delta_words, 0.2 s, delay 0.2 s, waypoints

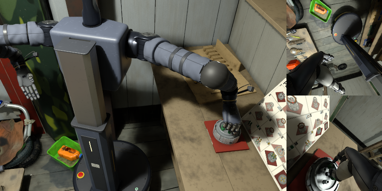R 400 918 741, 0 100 0, 13 0 -99, 11, tips 16 29 123, 16 65 125, 7 45 63, -10 43 56, -22 41 51. L -581 886 992, 59 9 -80, 10 -99 -4, 96, tips 15 12 123, 21 -106 124, 4 -106 125, -13 -107 122, -28 -104 102. Base. Camera 1798, 0 69 73, 100 1 0

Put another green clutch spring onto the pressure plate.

R up 9 away 1 open 4t500497500i500499500m500500500r500500500l501499500 L away 1 B500500501
